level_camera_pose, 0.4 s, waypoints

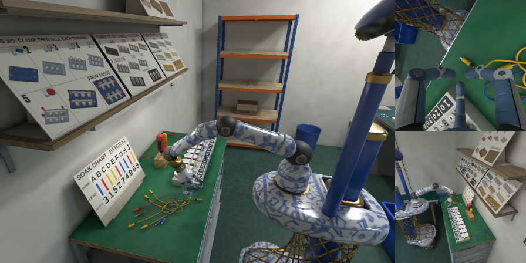R -8 776 878, 51 85 -9, -84 52 15, 20, tips 0 -18 133, 16 9 133, -15 9 133. Base. Camera 837, 0 43 90, 100 0 0
R498694469551585491416552515020t500500500i500500500m500500500 B500500500

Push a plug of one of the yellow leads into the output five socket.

R500709466551586494415551510020i500500499m499501499
